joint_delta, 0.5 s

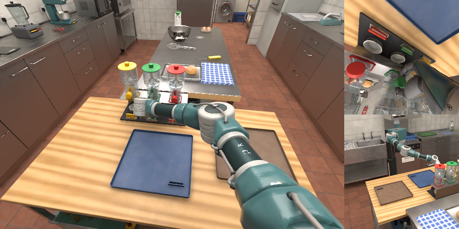R joints 74 22 -94 54 -155 50 102, 818 -212 161, 86 -50 2, 15 22 -96, 30, tips 14 24 124, 22 69 125, 5 70 125, -10 43 56, -22 42 51. Torso joints 769. Base. Head -23 42. Camera 133 -36 677, 68 -29 -67, -39 -92 0

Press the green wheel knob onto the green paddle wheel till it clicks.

R501532503603486568530521t501489500i501512500m501512500r500497506l501497505 B500500500 E499500
